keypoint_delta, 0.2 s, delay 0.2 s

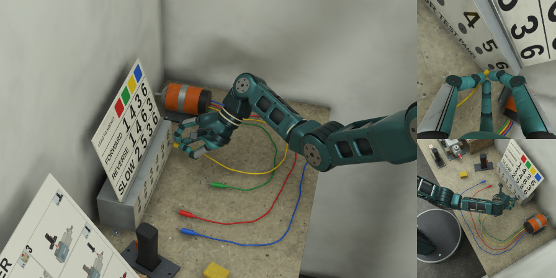R -51 1184 1240, -70 66 28, 1 -38 92, 6, tips 0 -10 150, 12 7 153, -9 5 151. Camera 2063, 1 69 73, 100 -1 0

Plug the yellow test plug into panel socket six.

R490498503500507485500494516t500526482i500500500m535480467
